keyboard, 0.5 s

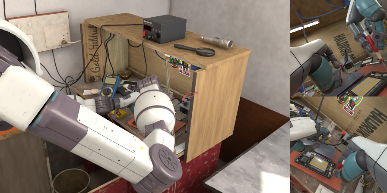R 80 732 1163, -1 100 5, 57 -4 82, 0, tips 21 44 153, 24 70 155, 9 56 79. L 44 764 1285, 73 65 21, -57 75 -34, 0, tips 24 -45 133, 27 -72 136, 9 -54 92. Base. Camera 1592, 1 47 88, 100 -3 0

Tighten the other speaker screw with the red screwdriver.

R> d2 f1 w1 q14
